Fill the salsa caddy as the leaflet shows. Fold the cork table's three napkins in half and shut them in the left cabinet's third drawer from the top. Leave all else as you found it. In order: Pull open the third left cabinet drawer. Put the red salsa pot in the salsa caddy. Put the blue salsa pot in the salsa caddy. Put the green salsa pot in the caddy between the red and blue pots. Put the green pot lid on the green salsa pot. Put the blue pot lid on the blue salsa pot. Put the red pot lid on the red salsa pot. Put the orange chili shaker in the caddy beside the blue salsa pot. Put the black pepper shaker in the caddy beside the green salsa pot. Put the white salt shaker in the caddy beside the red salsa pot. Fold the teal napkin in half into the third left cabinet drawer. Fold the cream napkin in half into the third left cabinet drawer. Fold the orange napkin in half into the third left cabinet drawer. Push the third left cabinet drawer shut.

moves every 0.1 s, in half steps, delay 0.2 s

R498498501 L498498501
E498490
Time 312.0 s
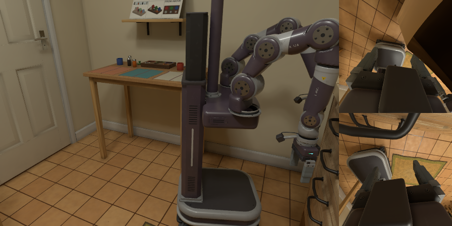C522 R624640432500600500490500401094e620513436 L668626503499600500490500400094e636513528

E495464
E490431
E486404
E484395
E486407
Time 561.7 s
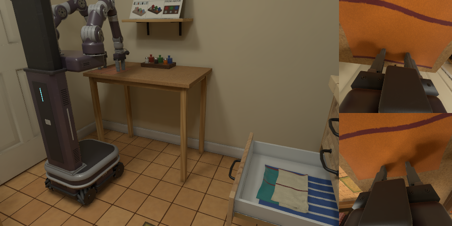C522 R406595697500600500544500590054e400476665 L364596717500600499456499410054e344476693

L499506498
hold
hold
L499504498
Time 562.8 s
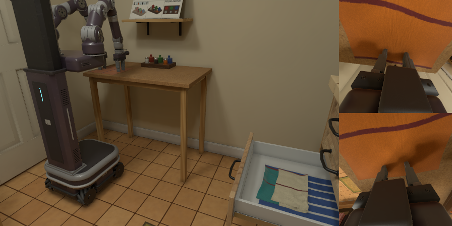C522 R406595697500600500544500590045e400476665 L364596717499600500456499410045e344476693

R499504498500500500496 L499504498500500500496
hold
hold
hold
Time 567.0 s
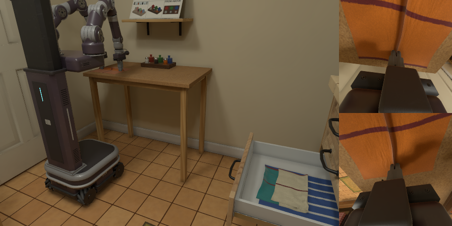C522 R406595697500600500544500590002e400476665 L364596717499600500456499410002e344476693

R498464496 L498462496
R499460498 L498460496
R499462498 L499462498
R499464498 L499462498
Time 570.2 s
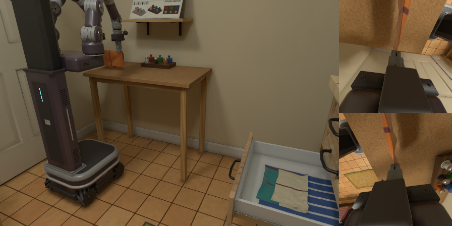C522 R407560695499600500545501589002e397456643 L365561716500600499455499411002e332456675

B456471468
B463475473
B475482481
B488492490
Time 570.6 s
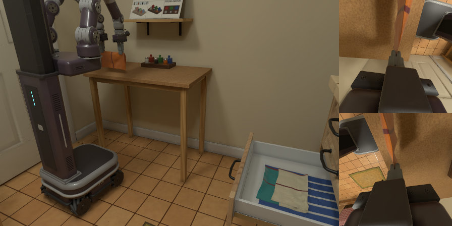C522 R416559666499600501553500585002e402456617 L377560690500600500447500415002e340456655

B498498494
B504498491
B507496483
R505498497500500500500 B509493475
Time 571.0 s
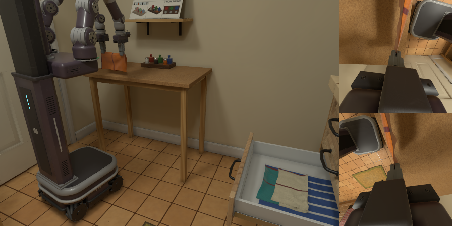C522 R420559656499600501556500583002e403456607 L381560681500600500444500417002e343456647

R504498495 B511490468
L502498496 B513488461
B515486454
B517484447
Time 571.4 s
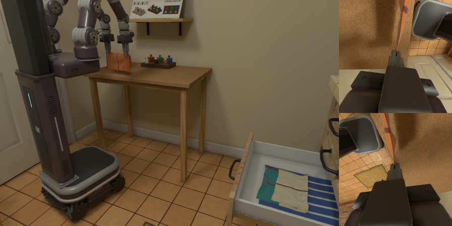C522 R429560652500600500561500579002e410456604 L392561680500600500438500421002e352456648

B519482441
B520481436
B522479431
B523478426
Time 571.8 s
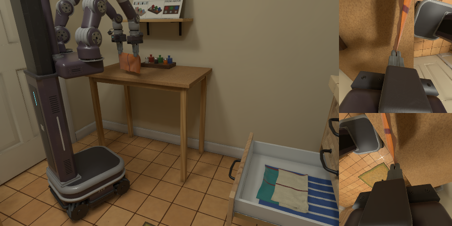C522 R448560640500600500573500569002e422456595 L416561673500600500427500431002e372456648

B524476423
B525475420
B526475418
B527475416
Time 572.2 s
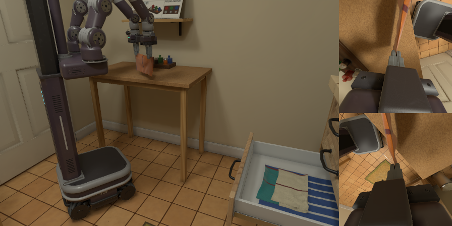C522 R472560619500600500586500552002e436456580 L448561658500600500414500449002e398456642

B527473414
B527473414
B527473414
B527474414
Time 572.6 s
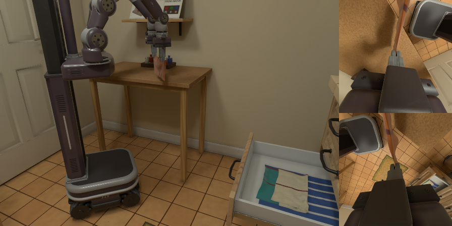C522 R493560588500600500596500529002e449456559 L479561632500600500404500471002e428456629

B526475417
B525475419
B524476422
B523478427
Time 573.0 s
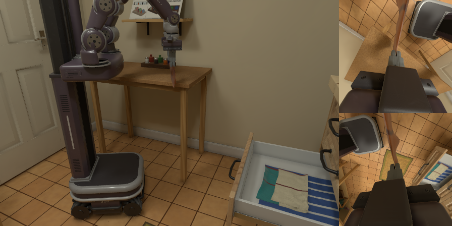C522 R506560552500600501600500505002e456456536 L503561598499600500400499496002e453456608

B523479430
B521480435
B519482440
B517484446
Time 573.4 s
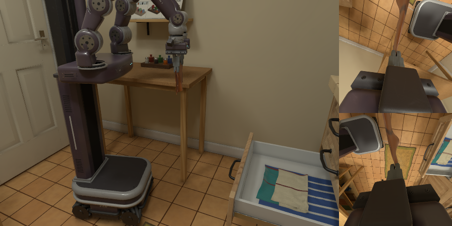C522 R510560519500600501598500483002e458456514 L517561565500600500402500518002e470456586

B515486452
B513488459
B511490467
B509492474
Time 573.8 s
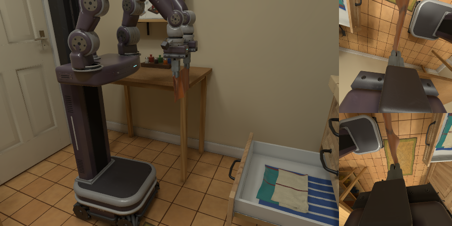C522 R508560495500600501594500467002e455456498 L522561538500600500406500534002e479456567

B507495481
B504497488
B502499496
B506500500
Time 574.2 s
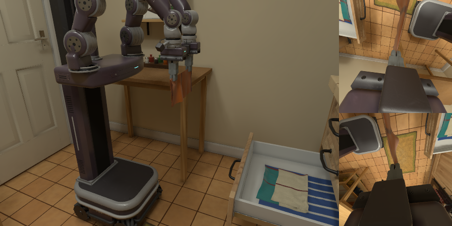C522 R505560482500600501591500459002e453456490 L523561525500600500409500541002e483456557

B515501500
B525502500
B535502500
B544503500
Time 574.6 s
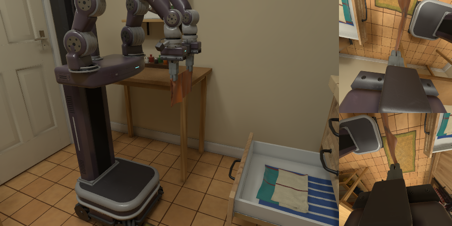C522 R507559481501600500591500458002e456456488 L525560523500600500409500542002e486456555

B551503499
B556504499
B561504499
B565505500
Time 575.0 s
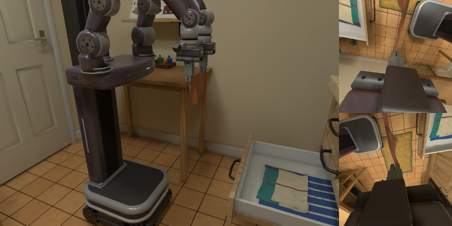C522 R523560474500600500591500458002e472456482 L542561516500600500409500542002e502456548

B567505500
B568505499
B568504499
B565504499
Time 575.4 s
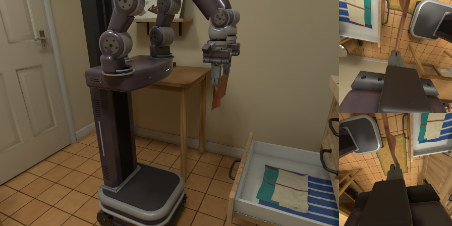C522 R549560464500600501591500458002e497456472 L567561506500600500409500542002e527456538

B561504499
B556504499
B549503500
B541503500
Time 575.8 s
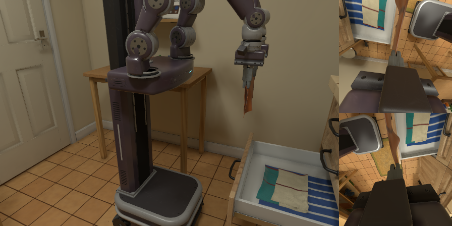C522 R574560453500600501591500458002e522456462 L593561495499600500409500542002e553456528

B533503500
B525502500
B515501500
hold
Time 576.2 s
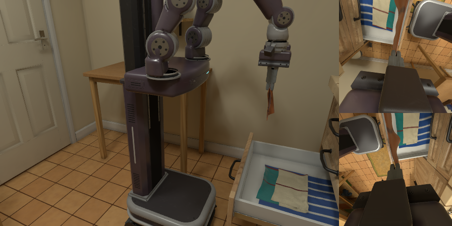C522 R591560446500600501591500458002e539456455 L610561488499600500409499543002e569456521

hold
hold
hold
hold
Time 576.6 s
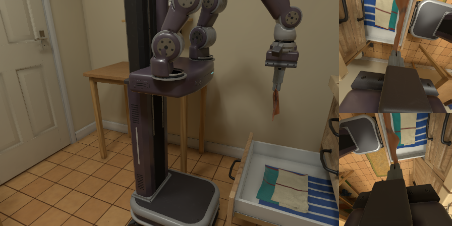C522 R595560445500600501591500458002e543456454 L613561487500600500409500543002e573456520

hold
hold
hold
hold
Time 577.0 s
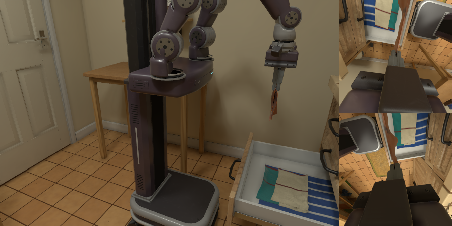C522 R595560445500600501591500458002e543456453 L614561487499600500409500543002e573456519

hold
hold
hold
hold
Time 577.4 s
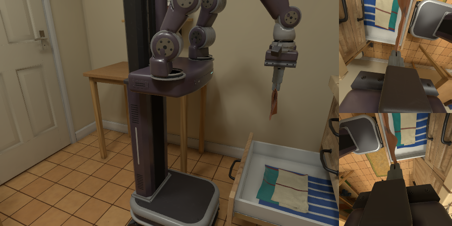C522 R594560445500600501591500458002e543456453 L613561487500600500409500543002e573456519

hold
hold
hold
hold
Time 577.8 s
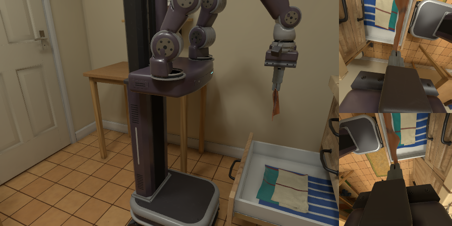C522 R595560445500600501591500458002e543456453 L613561487500600500409500543002e573456519

hold
hold
hold
hold
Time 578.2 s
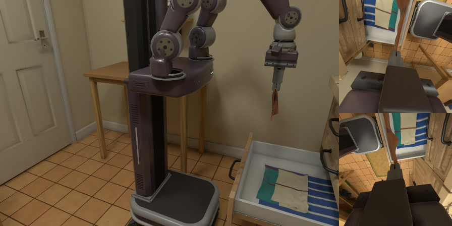C522 R595560445500600501591500458002e543456453 L613561487500600500409500543002e573456519

hold
hold
hold
R505512497499500498500 L507512497499500498500
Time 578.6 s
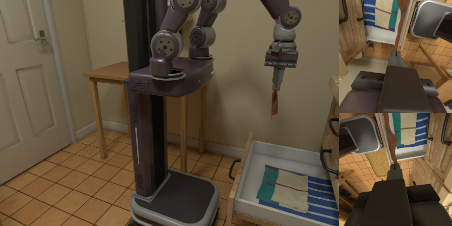C522 R595560445500600501591500458002e543456453 L613561487500600500409500543002e573456519

R514526491498500496500 L514526491498500496500
R523542487497502495500 L524542486497502495500
R527552482497502493500 L529550482497502493500
R529556482496502491500 L531556481496502491500
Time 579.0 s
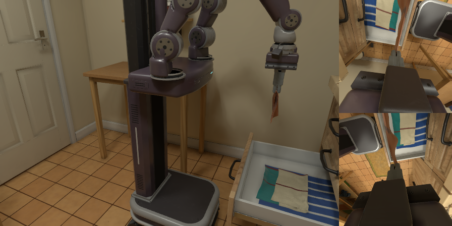C522 R596562444501600500591499458002e545458453 L615563486500600499409501542002e575458518

R528556484496500491500 L529556482496500491500
R528556484496500491500 L527556482496500491500
R527558482496502491500 L529556482496502491500
R527558482496502491500 L529558482496502491500
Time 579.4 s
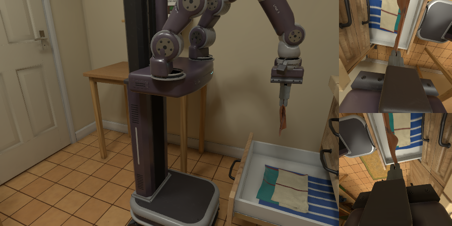C522 R602574441506600498590494457002e553465451 L621575482505600497410506543002e582465513

R525558483497500493500 L529558482496500491500
R525558483497500493500 L527558482496500491500
R527558482496500491500 L525558483496500491500
R527558482496500491500 L525558483497500493500
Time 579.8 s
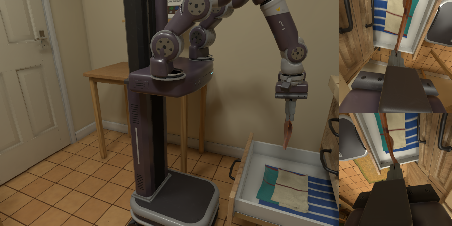C522 R608587437510599495589489456002e561474448 L628588479510599495411512543002e588474508

R525558483496500491500 L524558482497500493500
R523558484497500493500 L526558481496500491500
R523558484497500493500 L524558482496500491500
R523558484496500491500 L523558484496500491500
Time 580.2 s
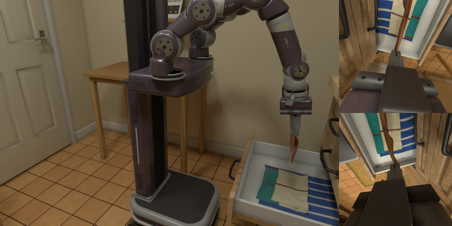C522 R614600433515599493589483457002e567485446 L633601475515599493411516543002e594485503

R524558486496500491500 L523558484497500493500
R524560486497500493500 L524560486497500493500
R522560485497500495500 L524560486
R523560487 L523560487497500495500
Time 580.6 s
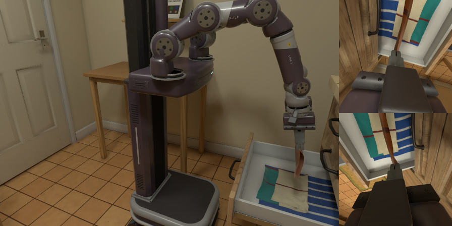C522 R619613430520597490588478457002e572497444 L638614471520598491412522543002e598498500

R523560487498500496500 L523560487
R521560488 L521560488
R519558489 L521556488
R516546492 L515546490
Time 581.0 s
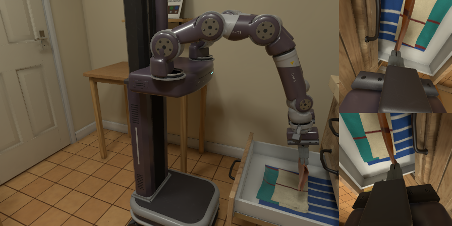C522 R624626427522597489587476457002e575511442 L643627468522597490413525542002e601512498

R513532494498500496500 L511532495498502496500
R505514497 L505514497
hold
hold
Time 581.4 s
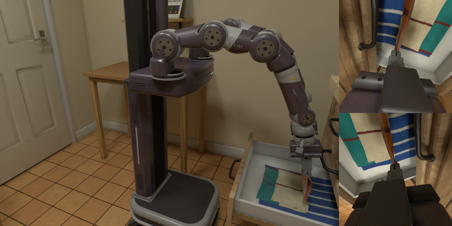C522 R628636424523597489587474458002e576523441 L647637466523597489413525543002e602524497

L498498501
hold
hold
R498498501
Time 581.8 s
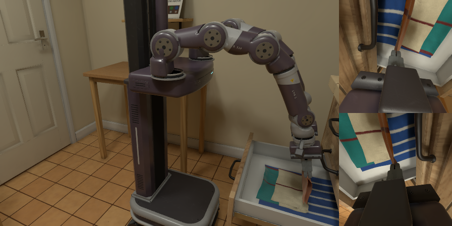C522 R628637424524596488587474458002e576524441 L647638466524597489414526543002e602525497

R498500501 L498498501
R498506501 L498506501
R496514502 L496514502500498500500
R495522504 L496522500
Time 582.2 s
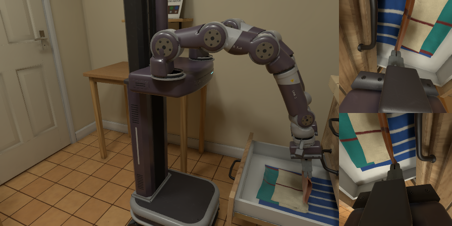C522 R628637424523596488587474458002e576524441 L647638466524597489414526543002e602525497

R494526505502500499500 L494526501
R491528504 L491528504498500501500
R487526506 L487526506
R482522509501500502500 L482522509501500502500
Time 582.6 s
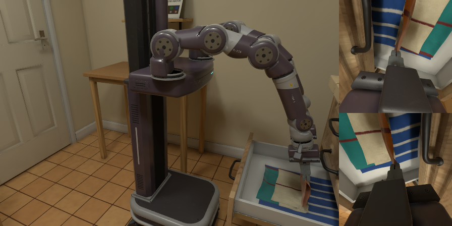C522 R627642425523597489587474458002e576528442 L647643466523597489413526542002e602529497

R478518510502500504500 L475518512502500504500
R473516513 L473514513502500504500
R471514514502500504500 L473514513502500504500
R473514513 L475516512
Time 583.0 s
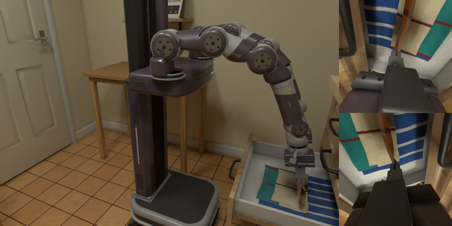C522 R624647426522597490587476457002e575532442 L643648468522597489413524542002e601533498

R476516514502500504500 L475518512502500504500
R476518514502500504500 L475518512502500504500
R475520512502500504500 L475518512502500504500
R475520512502500504500 L477520511502500504500
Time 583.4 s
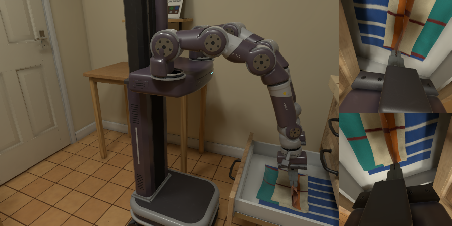C522 R619651429520598491588478457002e575533443 L638652470519598490412522542002e600534497

R477520511502500504500 L477520511502500504500
R477520511502500504500 L477520511502500504500
R477520511502500504500 L477520511502500504500
R477520511502500504500 L478520510502500504500
